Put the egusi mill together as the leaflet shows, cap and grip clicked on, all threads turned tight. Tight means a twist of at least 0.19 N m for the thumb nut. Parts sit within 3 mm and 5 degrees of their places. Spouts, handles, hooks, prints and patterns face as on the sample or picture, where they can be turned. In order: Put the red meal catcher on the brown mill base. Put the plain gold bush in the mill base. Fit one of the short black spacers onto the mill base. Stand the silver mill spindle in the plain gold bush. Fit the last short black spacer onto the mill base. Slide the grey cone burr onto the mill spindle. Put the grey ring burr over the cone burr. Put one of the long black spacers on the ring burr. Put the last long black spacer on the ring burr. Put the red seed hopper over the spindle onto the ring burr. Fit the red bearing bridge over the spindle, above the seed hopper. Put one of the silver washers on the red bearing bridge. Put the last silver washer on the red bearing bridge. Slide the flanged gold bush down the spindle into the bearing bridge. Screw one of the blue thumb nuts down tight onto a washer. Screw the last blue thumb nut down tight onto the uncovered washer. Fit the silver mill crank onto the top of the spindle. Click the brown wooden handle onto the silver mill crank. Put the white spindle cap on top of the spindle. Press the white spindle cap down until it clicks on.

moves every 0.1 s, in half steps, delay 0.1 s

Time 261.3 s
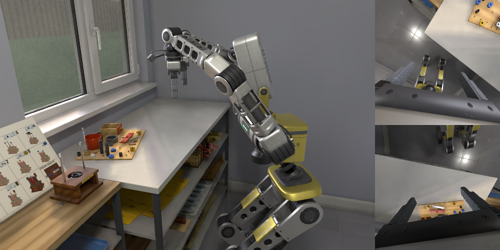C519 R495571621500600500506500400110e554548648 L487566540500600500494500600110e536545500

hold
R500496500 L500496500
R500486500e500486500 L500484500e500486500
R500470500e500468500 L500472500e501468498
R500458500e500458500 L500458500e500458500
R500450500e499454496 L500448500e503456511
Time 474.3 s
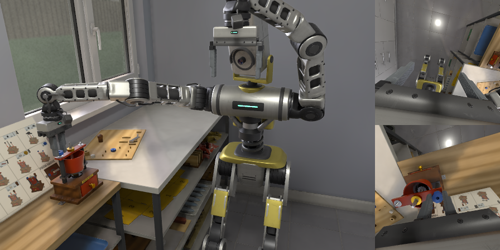C519 R384607495500600499464499407025e454556512 L533535454500600500407500536110e590515481

R500502500500588500500
R500502500500602500500
R500502500501604498500
R499502502501604498500
R499502502501604498500
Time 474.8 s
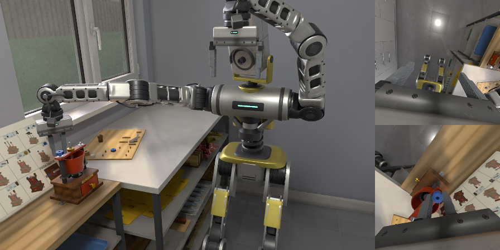C519 R384607495500600499408500462025e454557511 L533535454500600500407500536110e590515481

R501502503501604498500
R502502501499604497500
R502502501499606497500
R502502501499606497500
R502502501499604497500
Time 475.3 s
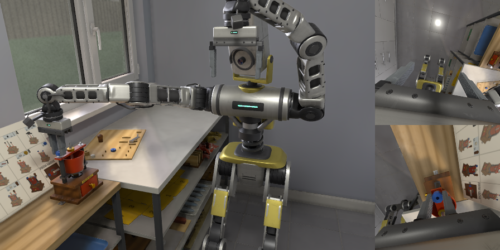C519 R384607495499600499417500556025e454558511 L533535454500600500407500536110e590515481

R502502501499604497500
R502502501499604497500
R502502501499604497500
R502502501497604497500
R502502501497604497500
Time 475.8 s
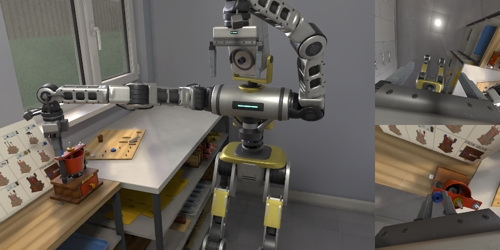C519 R384607495499600500490500600025e454559511 L533535454500600500407500536110e590515481

R503502499497604497500
R503502499497604497500
R503502499497604497500
R503502499496604499500
R501502498496604499500
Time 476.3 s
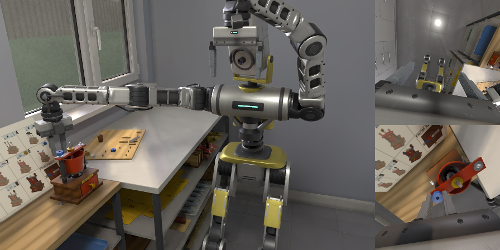C519 R384607495500600501577500563025e454560511 L533535454500600500407500536110e590515481

R501502498496604499500
R501502498496604499500
R501502498498604499500
R501502498498604499500
R501502498498604499500
